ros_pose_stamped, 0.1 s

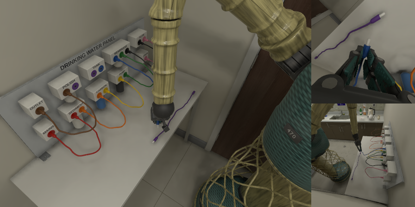R 524 -347 130, -5 -48 -88, 99 -12 1, 13. Base. Camera 683 231 867, -17 -67 -72, -98 20 4
pose: {position: {x: 0.5239, y: -0.3469, z: 0.1304}, orientation: {x: 0.725, y: 0.642, z: -0.184, w: 0.167}}
gripper: {position: 0.0129}
base: {forward: 0.0000, left: 0.0000, turn_left: 0.000}

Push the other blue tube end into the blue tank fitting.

pose: {position: {x: 0.5456, y: -0.3594, z: 0.1661}, orientation: {x: 0.829, y: 0.518, z: -0.175, w: 0.112}}
gripper: {position: 0.0000}
base: {forward: 0.0001, left: 0.0000, turn_left: 0.000}
